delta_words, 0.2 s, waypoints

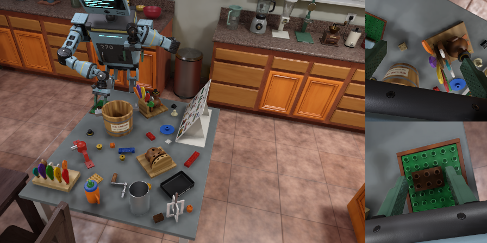R -517 1154 1562, -12 88 -46, -97 0 24, 56. L -283 857 1714, 0 100 0, 100 0 -3, 110. Base. Camera 1202, 4 63 78, 100 -7 0

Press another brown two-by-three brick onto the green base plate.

R right 2 up 44 away 12 tipaway 3 tipright 1 close 14 L right 0
